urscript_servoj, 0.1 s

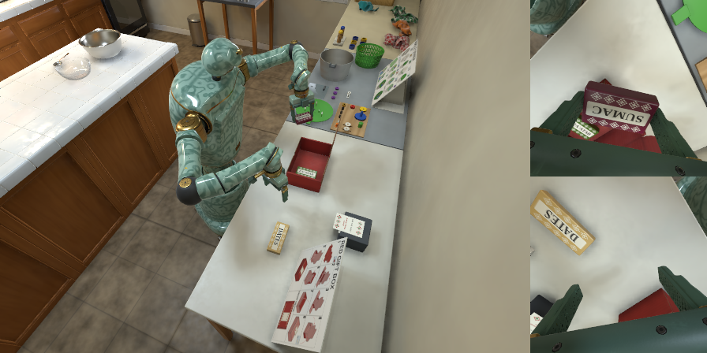R joints 108 65 -88 116 130 -111 27, 465 -304 159, 10 4 -99, -85 52 -6, 101. L joints 112 45 -89 120 127 -106 56, 455 158 178, 17 -6 -98, 79 60 10, 84. Torso joints 270. Base. Camera 638 -900 1030, -21 58 -78, 94 33 -1
servoj([1.8841, 1.1431, -1.5379, 2.0165, 2.2660, -1.9392, 0.4778]) # right
rq_move(20) # right
servoj([1.9553, 0.7888, -1.5528, 2.0995, 2.2199, -1.8587, 0.9786]) # left
rq_move(60) # left
set_torso([0.270])
set_base([0.000, 0.000, 0.0000])

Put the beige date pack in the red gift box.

servoj([1.7675, 1.1867, -1.4963, 1.8926, 2.2121, -1.8925, 0.1196]) # right
servoj([1.8751, 0.6289, -1.5164, 1.9496, 2.1778, -1.8255, 0.8108]) # left
rq_move(104) # left
set_base([0.000, 0.000, -0.0001])
